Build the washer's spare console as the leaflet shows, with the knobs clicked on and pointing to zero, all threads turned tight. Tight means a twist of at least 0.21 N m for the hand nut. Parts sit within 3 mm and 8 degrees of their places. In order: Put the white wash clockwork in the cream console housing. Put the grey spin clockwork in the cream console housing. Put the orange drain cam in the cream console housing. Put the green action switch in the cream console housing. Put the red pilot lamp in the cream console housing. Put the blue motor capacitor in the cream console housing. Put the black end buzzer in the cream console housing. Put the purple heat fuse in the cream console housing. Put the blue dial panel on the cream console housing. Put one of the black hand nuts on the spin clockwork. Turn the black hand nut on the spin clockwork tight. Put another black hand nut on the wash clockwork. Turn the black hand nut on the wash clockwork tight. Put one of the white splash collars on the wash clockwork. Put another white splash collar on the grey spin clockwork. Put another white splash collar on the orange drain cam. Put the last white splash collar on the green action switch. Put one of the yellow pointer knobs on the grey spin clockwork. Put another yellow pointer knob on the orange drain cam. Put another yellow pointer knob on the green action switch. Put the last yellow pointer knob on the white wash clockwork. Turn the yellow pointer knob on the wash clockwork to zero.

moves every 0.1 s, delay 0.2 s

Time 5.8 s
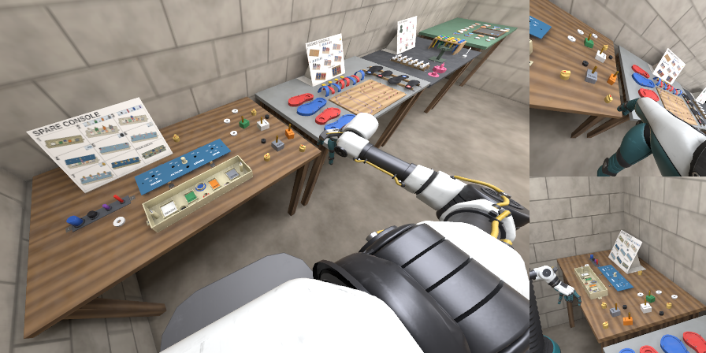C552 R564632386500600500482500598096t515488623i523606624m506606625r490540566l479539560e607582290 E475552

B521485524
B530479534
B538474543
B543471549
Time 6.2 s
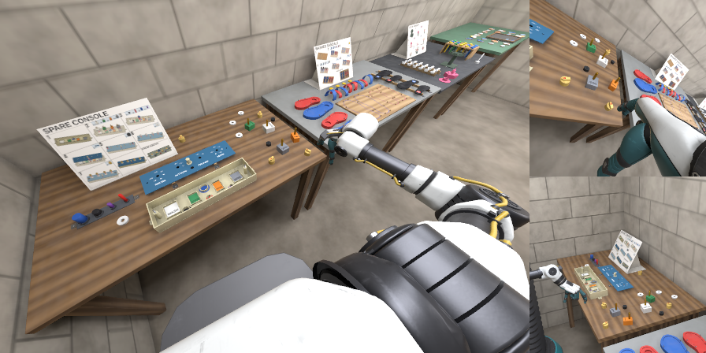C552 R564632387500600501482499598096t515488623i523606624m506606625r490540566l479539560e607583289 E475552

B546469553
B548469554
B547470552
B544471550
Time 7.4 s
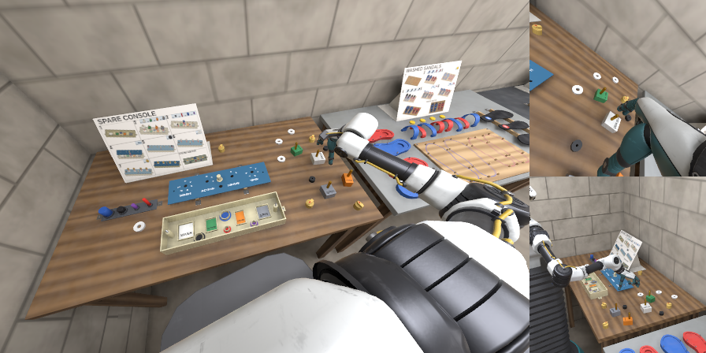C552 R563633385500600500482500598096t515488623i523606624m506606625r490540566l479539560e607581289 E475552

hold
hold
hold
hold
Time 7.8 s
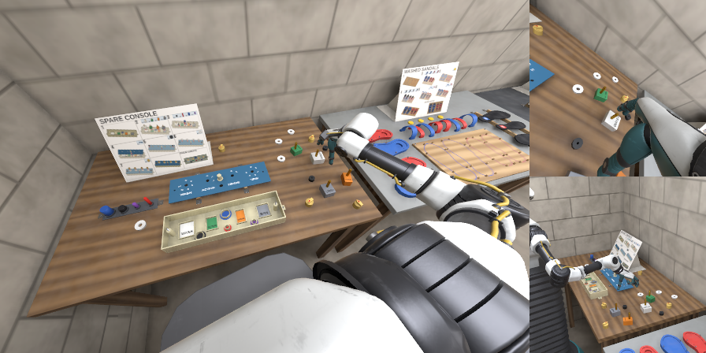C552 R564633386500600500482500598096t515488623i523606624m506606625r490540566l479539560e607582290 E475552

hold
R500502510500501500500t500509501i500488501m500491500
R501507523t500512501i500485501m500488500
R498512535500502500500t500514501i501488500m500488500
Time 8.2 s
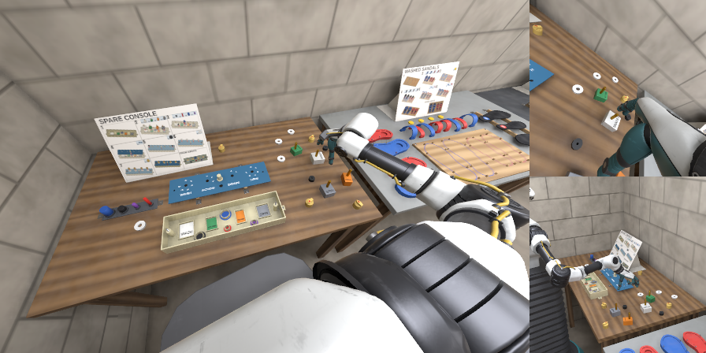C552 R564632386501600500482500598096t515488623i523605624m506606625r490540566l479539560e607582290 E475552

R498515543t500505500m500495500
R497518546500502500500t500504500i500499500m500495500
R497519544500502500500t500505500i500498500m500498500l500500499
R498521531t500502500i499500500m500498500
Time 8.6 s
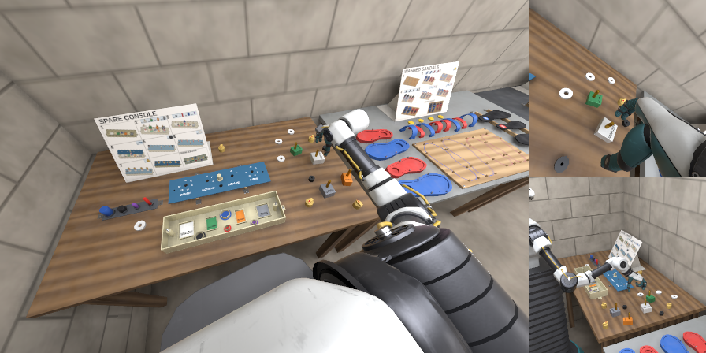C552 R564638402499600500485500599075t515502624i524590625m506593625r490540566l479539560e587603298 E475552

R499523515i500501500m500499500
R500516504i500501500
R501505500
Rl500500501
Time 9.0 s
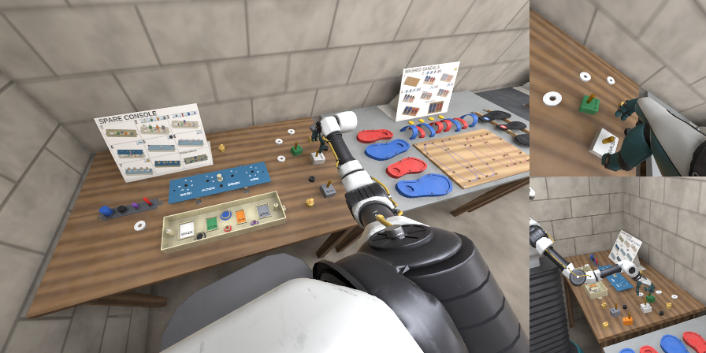C552 R564648412499600499486501599071t515504624i523590625m506591625r490540566l478539559e569606309 E475552

hold
hold
hold
hold
hold
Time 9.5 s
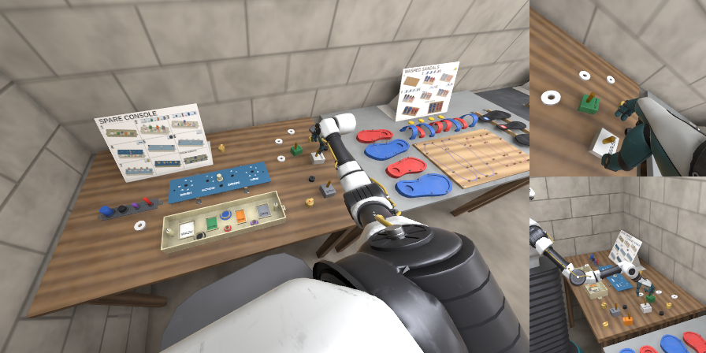C552 R564649413500600500486500599071t515504624i524590625m506590625r490540566l478539560e568607309 E475552

R501497498
hold
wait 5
R500512500
R501526501500499499500
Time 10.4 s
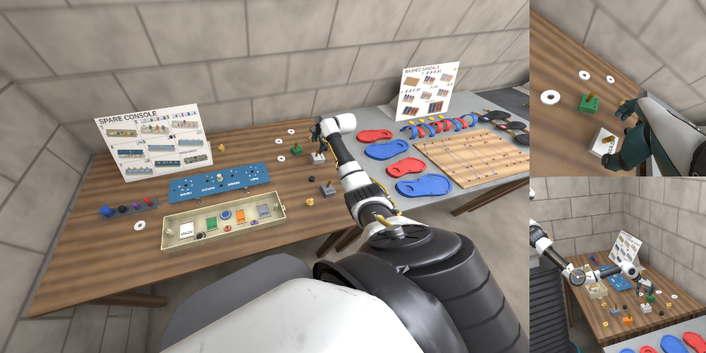C552 R564648413500600500486500599071t515504624i524590625m506590625r490540566l478539560e569607309 E475552

R501534500
R501534500t500505500i500495500m501495500
R500530499501500500500
R500522498t500505500i500494500m500495500
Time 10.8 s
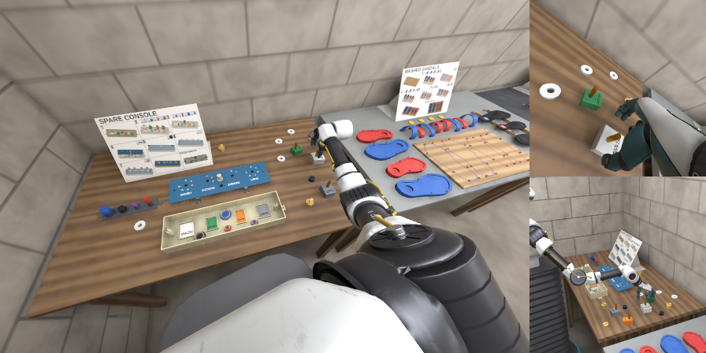C552 R565658414500600499486501599071t515504624i524590625m506590625r490540566l478539560e565608310 E475552

R500511498t500504500i500495500m500495500
R500502498t500504500i500495500m500495500
Rt500504500i500495500m500495500
Rt500504500i500495500m500495500
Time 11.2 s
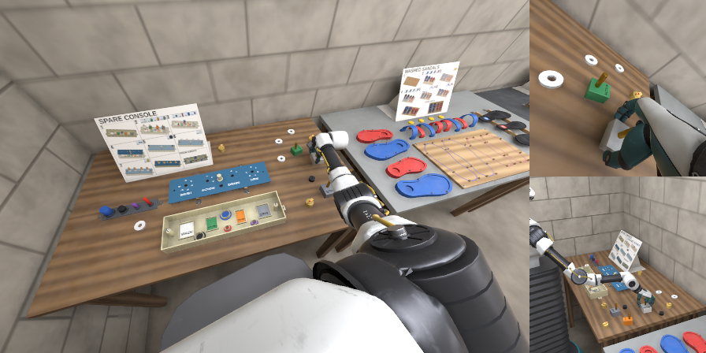C552 R565668414500600500485500599059t515510624i524583625m506584625r490540566l478539560e562609311 E475552

Rt500499500i500501500m500498500
Rt500506500i500498500m500498499r500500499l501500499
Rt501514499i500495500m500495499r500500497l501500497
Rt501519497i499491499m500492498
Rt501517498r500500497l501500497
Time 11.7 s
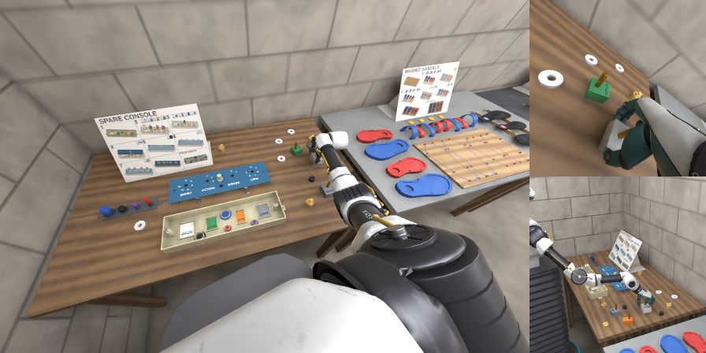C552 R565668414500600500486500599054t515511624i524580625m506580625r490540566l479539560e561609311 E475552

R499492499t501518498i499490499m499490498r500500497l501500497
R499481499r500500497
R500467499t501518497r500500497l500500498
R500457498m500491498r500500497l500500498
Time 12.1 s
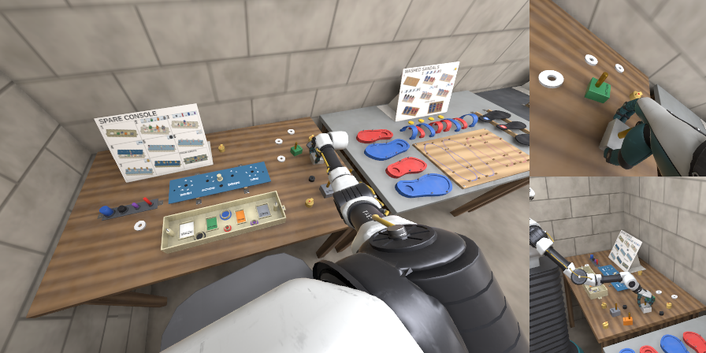C552 R565668414500600500486500599051t515513624i523579625m506580625r490540562l479539556e562609310 E475552

R495452497500502500500
R488452494500506500500r500501498l500501498
R476462490500513500500
R463478485500521500500
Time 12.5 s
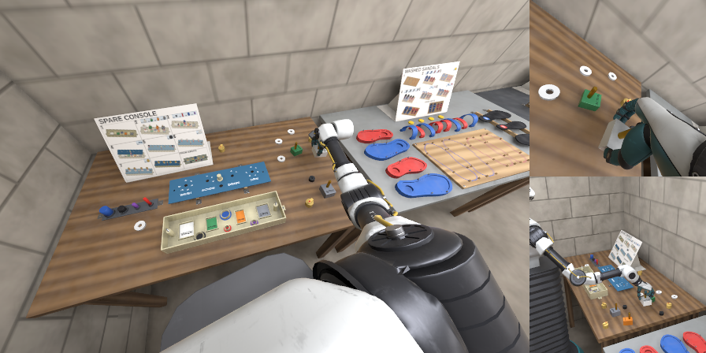C552 R564652413500600500487500599051t515513624i523579625m506579625r491540558l479539553e567608309 E475552

R453492482499526500500r499501499l500501499
R449497480499529500500
R447498480500531500500
R447499480500531500500r500502499l500501499
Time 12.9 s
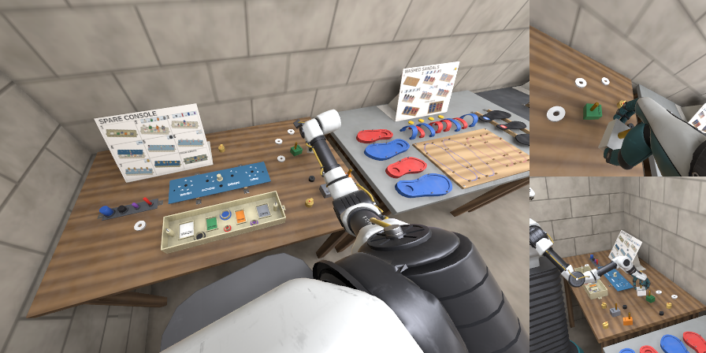C552 R551642408500600500513500599051t515513624i524579625m506579625r490541557l479541552e559613306 E475552

R447499480500530500500
R447499479499530500500
R446499479499530499500
R447498480500530499500
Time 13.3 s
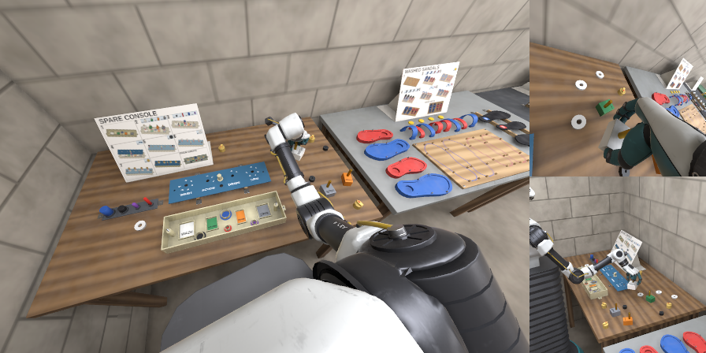C552 R530642400499600501554500584051t515513624i524579625m506579625r490542556l478542551e534618304 E475552

R448498480500529500500
R452498481500527500500
R458498483499524500500
R467498487499519500500
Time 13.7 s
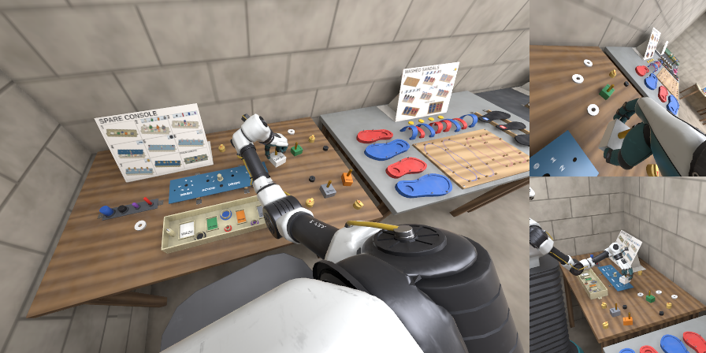C552 R509642392500600501585500553051t515513624i524579625m506579625r490543556l478542551e511613303 E475552

R478498491500513500500
R490498495
hold
hold
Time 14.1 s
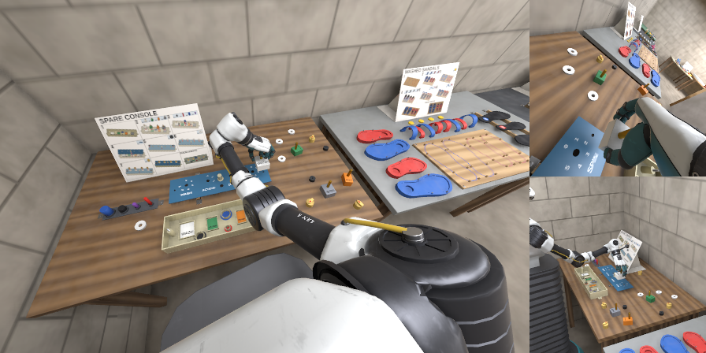C552 R495642387500600500596500527051t515513624i524579625m506579625r490543556l478542551e500605306 E475552

hold
B499504500
B497510500
R498497497500500500500 B495517500
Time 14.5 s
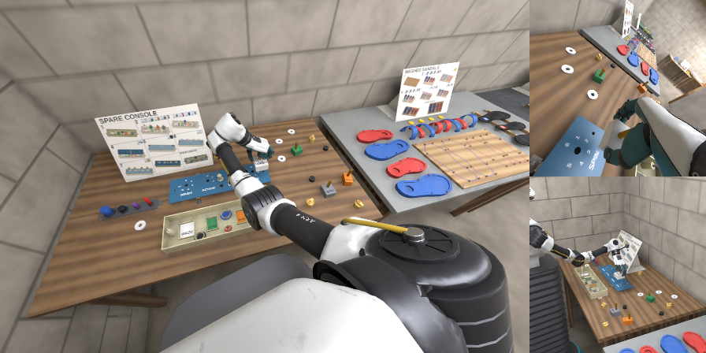C552 R494642387500600500597500526051t515513624i524579625m506579625r490543556l478542551e499604306 E475552

R497497496 B493524500
B490531500
B488536500
Rt500518498 B487542500
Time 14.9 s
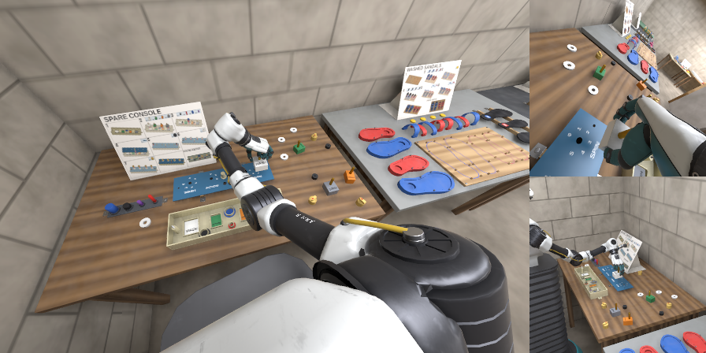C552 R493643386500600500597500526051t515513624i524579625m506579625r490543556l478542551e498604304 E475552

B486546500
B485550500
B484553500
B483554500
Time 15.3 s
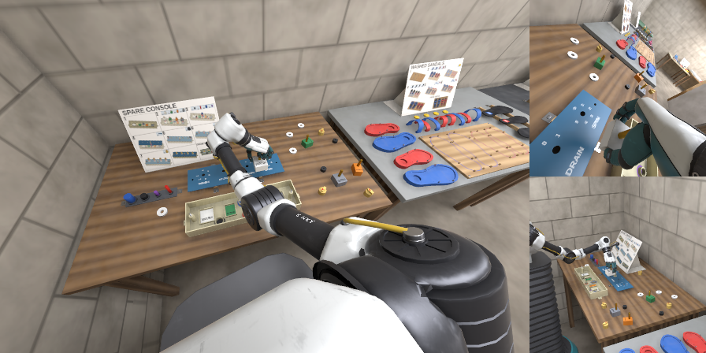C552 R494642386500600500597500526051t515513624i524579625m506579625r490543556l478542551e499604305 E475552

B483556500
B483556500
B483555500
B483553500
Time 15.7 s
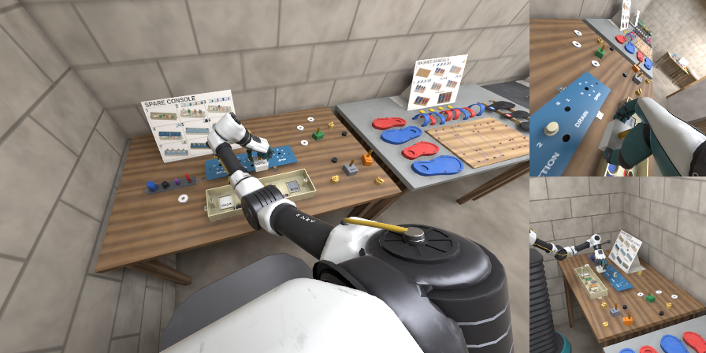C552 R494642387500600500597500526051t515513625i524579625m506579625r490543556l478542551e499604305 E475552

B484550500
B486546500
B487542500
B489536500
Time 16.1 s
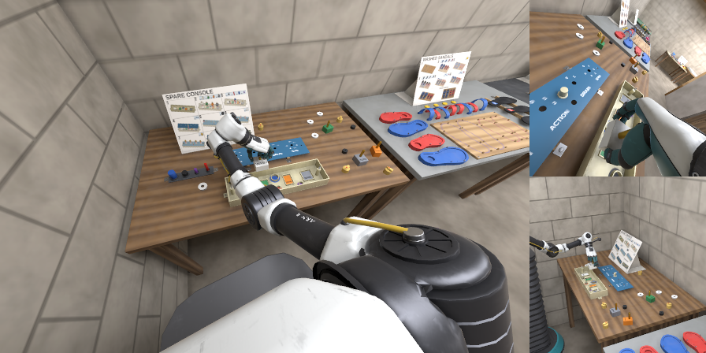C552 R495642387500600500597500526051t515513625i524579625m506579625r490543556l478542551e500604306 E475552

B491530500
B493524500
B495517500
B497510500
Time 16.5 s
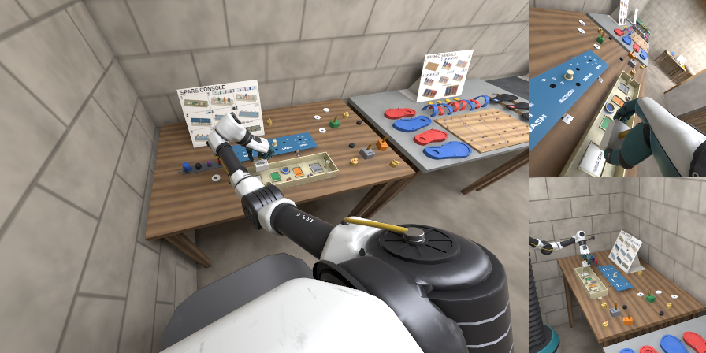C552 R495642387500600500597500526051t515513625i524579625m506579625r490543556l478542551e500604307 E475552

hold
hold
R501505501
R500510501
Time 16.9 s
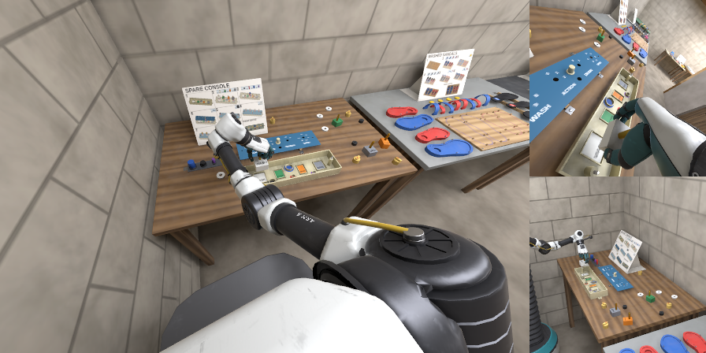C552 R495642387500600500597500526051t515513625i524579625m506579625r490543556l478542551e500604307 E475552

R499511500
R498509500500501500500
R499506500
hold
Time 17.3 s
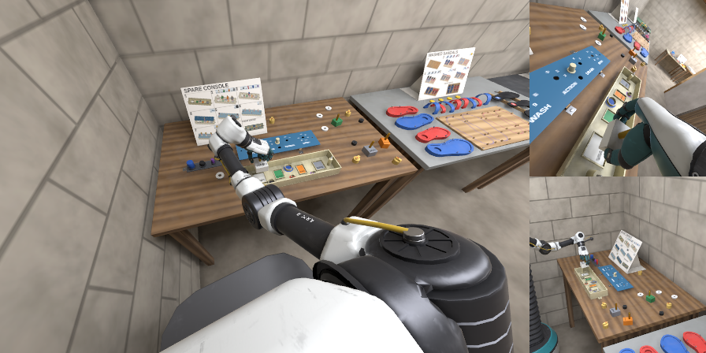C552 R494646387500600500597500526051t515513625i524579625m506579625r490543556l478542551e499604306 E475552

hold
hold
hold
hold
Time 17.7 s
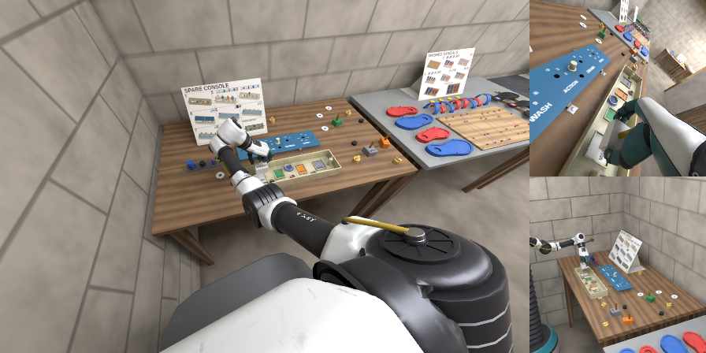C552 R494648388500600500597500525051t515513625i524579625m506579625r490543556l478542551e500604307 E475552

Rt502519498
R498498498
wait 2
R499497498
hold
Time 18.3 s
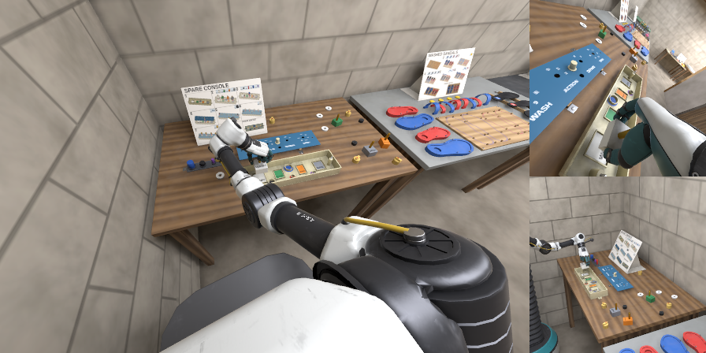C552 R494649388500600500597500525051t515513625i524579625m506579625r490543556l478542551e500604306 E475552

hold
hold
hold
R500498499
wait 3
R498509497499499500500
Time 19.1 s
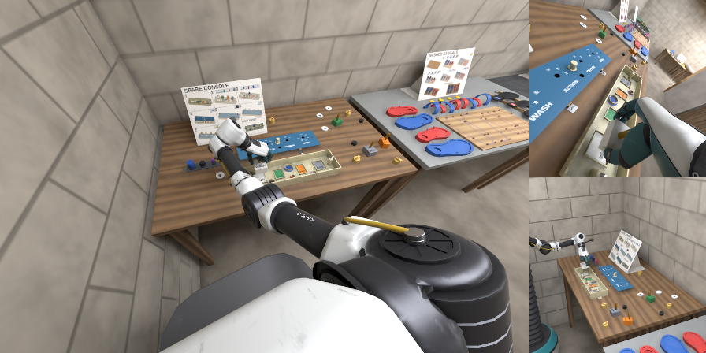C552 R494648388500600500597500525051t515513625i524579625m506579625r490543556l478542551e500604306 E475552

R496521496
R497528497499499500500
R499527498
R500522499
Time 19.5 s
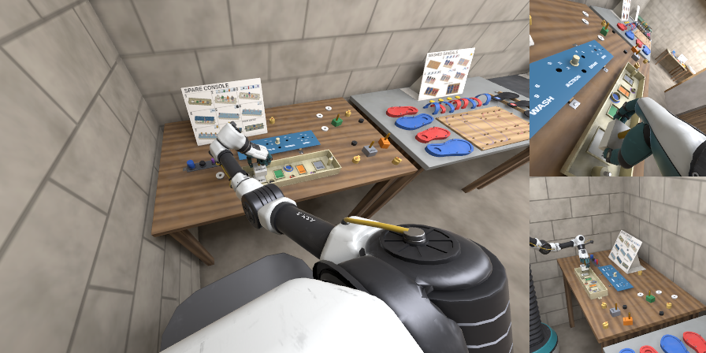C552 R493655387500600499597500526051t515513625i524579625m506579625r490543556l478542551e499604306 E475552

R499516498
R499510499
R500506499
R500504499
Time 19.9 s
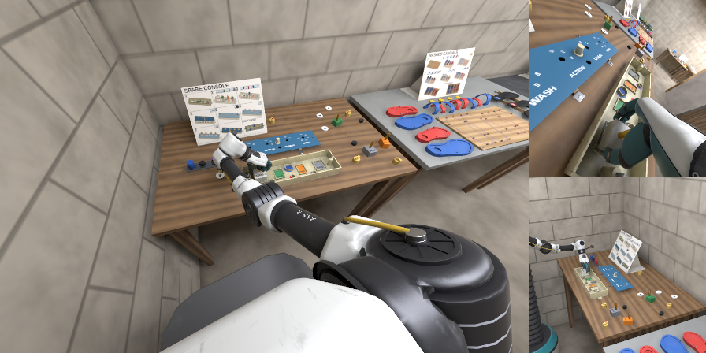C552 R493663387500600498596501526051t515513625i524579625m506579625r490543556l478542551e500603307 E475552

R499504498
hold
R500499499t500519497m500492499
hold
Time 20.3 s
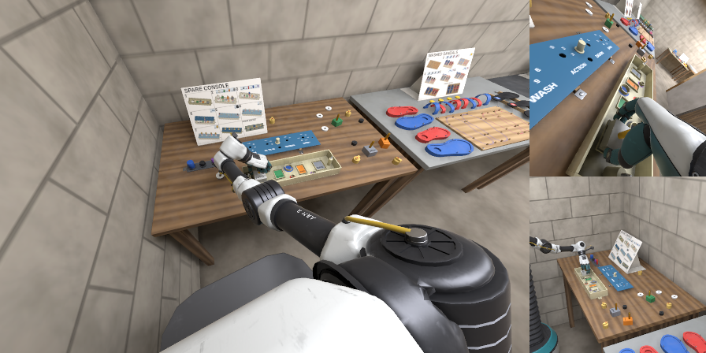C552 R493667387500600498596501526051t515513625i524579625m506579625r490543556l478542551e500602308 E475552

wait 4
R500499498
hold
hold
Rt500509499i500495499m500496499
R500498498t499500500i499500500m500499500
Rt500498500i500502500m500502500
Rt500497500i500505500m500505500
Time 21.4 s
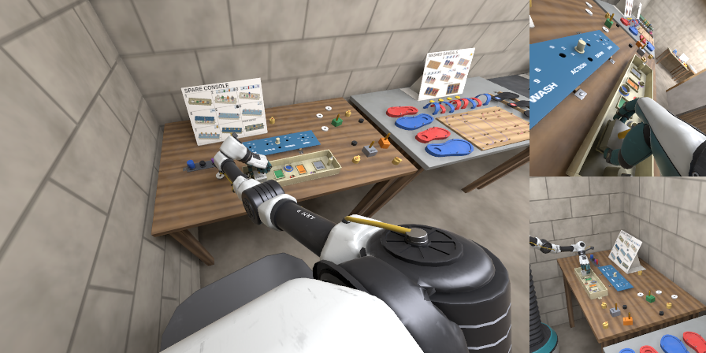C552 R493667387500600499596501526052t515512625i524579625m507579626r490543556l478542551e500602308 E475552

Rt500497500
Rt500498500
Rr500499502l500499501
Rt500501500r500498506l501498505
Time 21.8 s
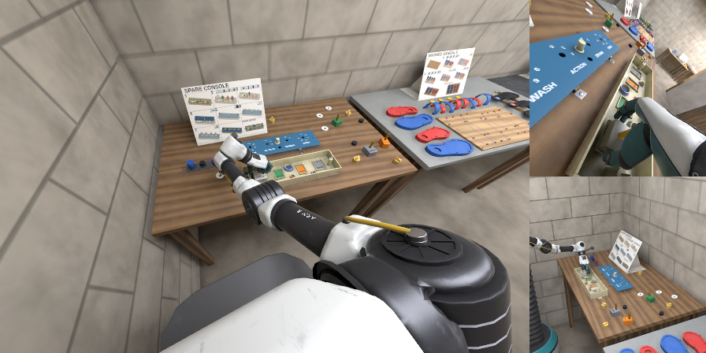C552 R493667387500600498596501526060t515509625i524584625m507584626r490543556l478542551e500602308 E475552

Rr500499505l500498504
Rr500499503l501498504
Rr500500502l500499504
R499497499r500500502l501500504
Rr500500502
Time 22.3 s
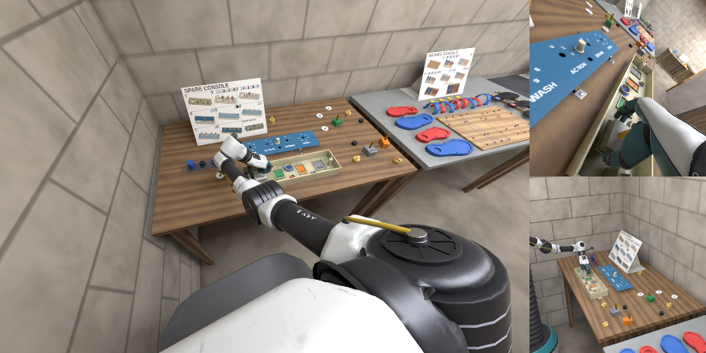C552 R493667387500600498596501526060t515509625i524584625m507584626r490541561l478540555e500602308 E475552

Rr500500502
Rr500500502l500500501
Rr500500502
hold
R500490499r500499501
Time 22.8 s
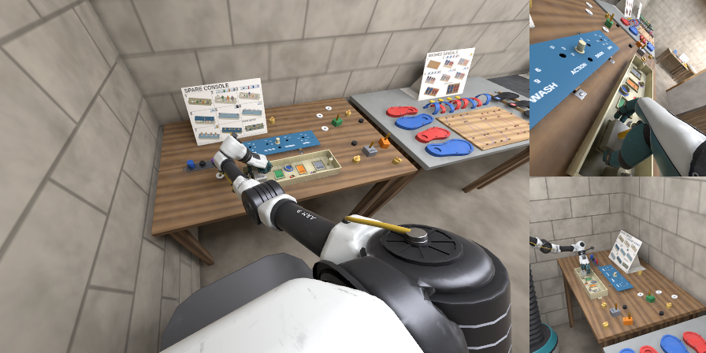C552 R493667387500600498596501526060t515509625i524584625m507584626r490541565l479539559e500602308 E475552

R500476499
R500461499t500497500i500503500m500503500
R501450499
R510452500500495500500
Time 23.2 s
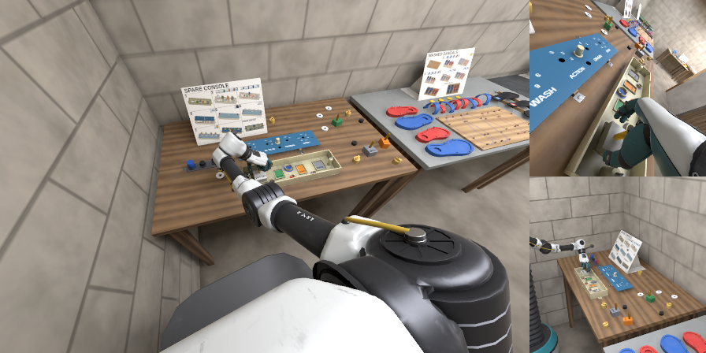C552 R493661387500600499596501526060t515509625i524584625m507584626r490540566l479539560e500603307 E475552

R526462502500487499500i500501500
R542478503500480499500
R551490504500475500500
R556496504500473500500
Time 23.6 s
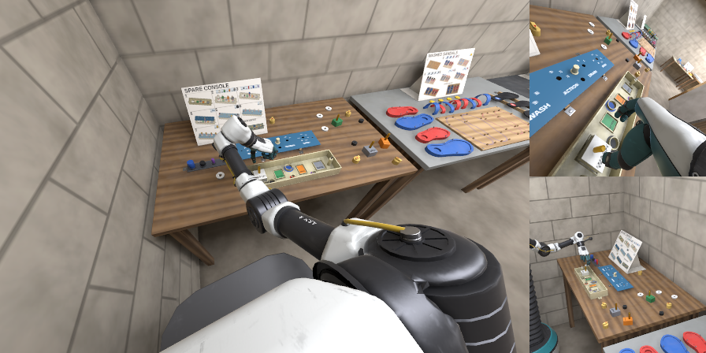C552 R500644388500600499593500538065t515506625i524587625m507587626r490540566l479539560e503607305 E475552

R556498504500473500500
R556498505500473499500
R555498505501473499500
R556498505501472500500
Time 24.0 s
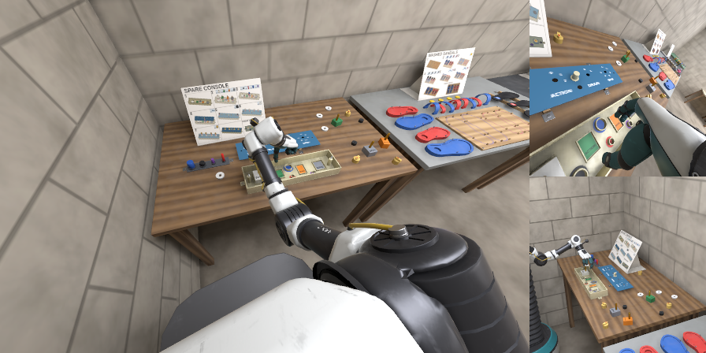C552 R523642390500600498571501570065t515506625i524587625m507587626r490540566l479539560e521619300 E475552

R556498504500472500500
R555497504500473500500
R555497505501473501500
R554497505501473501500
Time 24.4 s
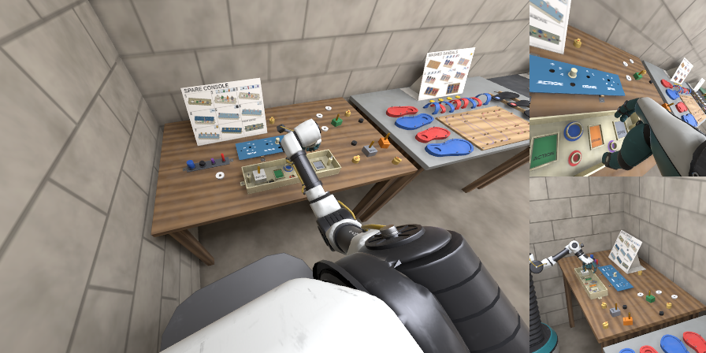C552 R546643393501600499538501592065t515506625i524587625m507587626r490540566l479539560e551622297 E475552

R551498504500474501500
R546498504500478501500
R538497503500482501500
R526497502500488501500
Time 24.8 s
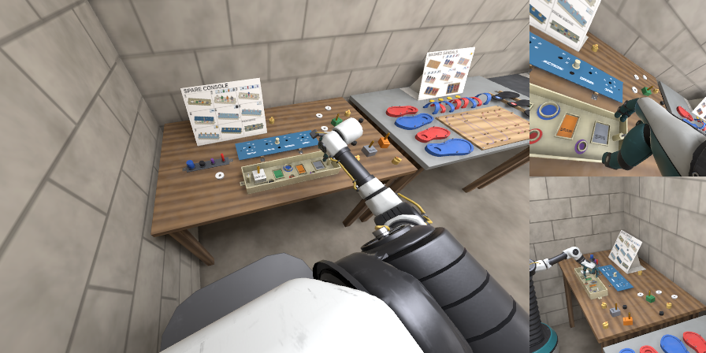C552 R568642395501600499500501600065t515506625i524587625m507587626r490540566l479539560e586607294 E475552

R512498501
hold
hold
hold
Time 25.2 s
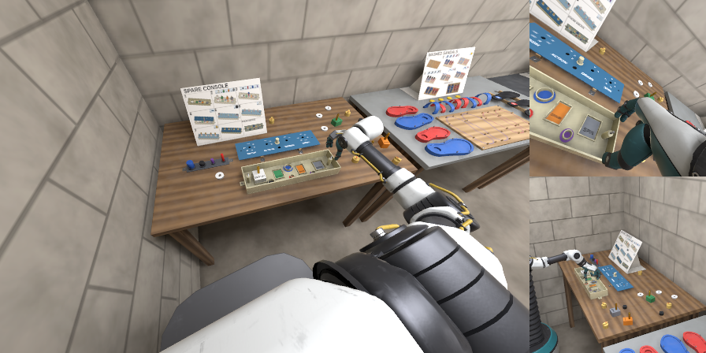C552 R577642396500600499485501599065t515506625i524587625m507587626r490540566l479539560e597595293 E475552

hold
hold
R499499500
hold
hold
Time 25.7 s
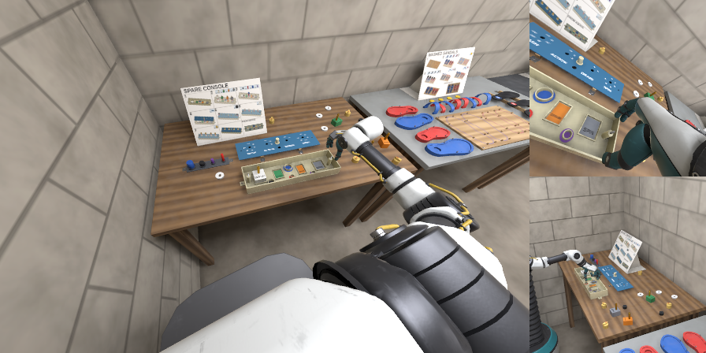C552 R577642396500600499486501599065t515506625i524587625m507587626r490540566l479539560e598595293 E475552

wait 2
B499497501
B497493502
B496489503
B495485504
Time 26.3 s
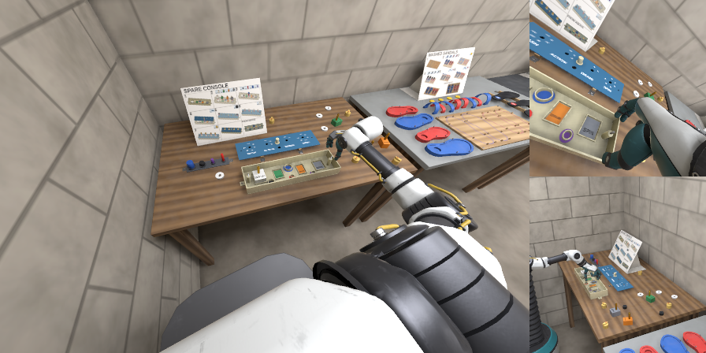C552 R577642397500600499486501599065t515506625i524587625m507587626r490540566l479539560e598595293 E475552

B494480505
B493477506
B492474507
B491471508
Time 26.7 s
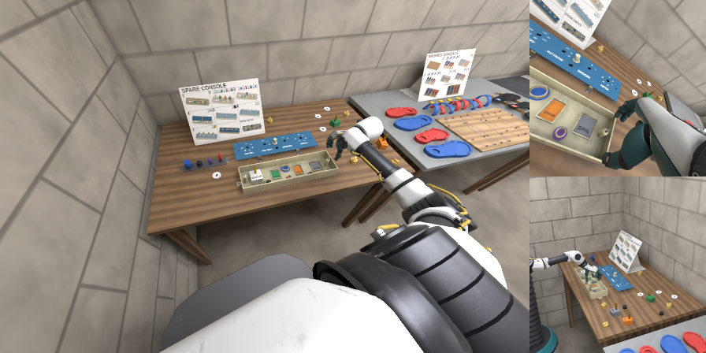C552 R578642397500600499486501599065t515506625i524587625m507587626r490540566l479539560e598595294 E475552

B490468509
B489466510
B488464510
B488462510
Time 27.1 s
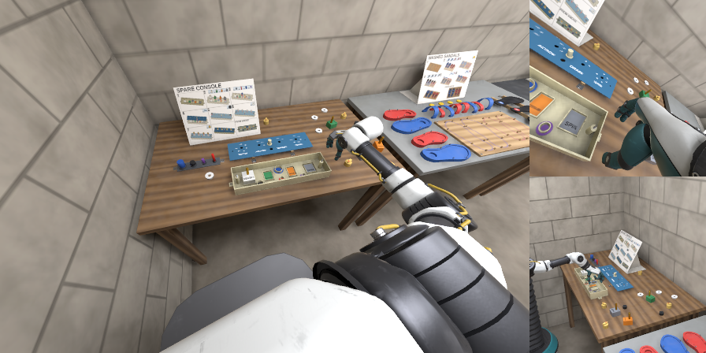C552 R578642397500600499486501599065t515506625i524587625m507587626r490540566l479539560e598595294 E475552

B488461510
B487459511
B487459511
B487459511
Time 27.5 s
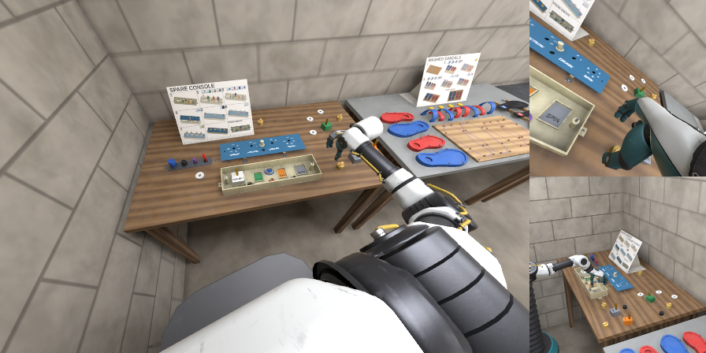C552 R577642397500600499486501599065t515506625i524587625m507587626r490540566l479539560e597595294 E475552

B487458512
B487459512
B487459511
B488461510
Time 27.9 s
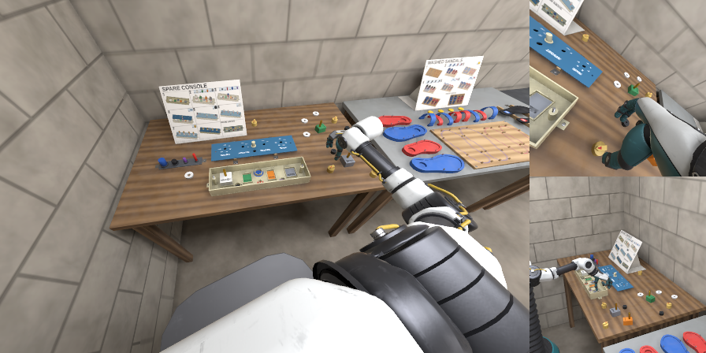C552 R577642397500600499486501599065t515506625i524587625m507587626r490540566l479539560e599595294 E475552

B488462510
B489465510
B490466509
B491470508
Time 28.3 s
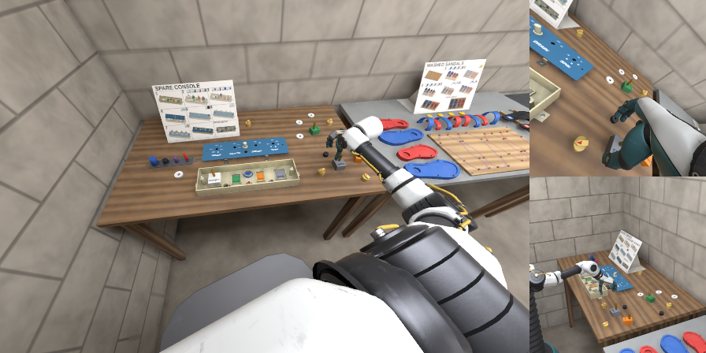C552 R577642397500600499486501599065t515506625i524587625m507587626r490540566l479539560e597595293 E475552

B491472508
B492475507
B493479506
B494482505
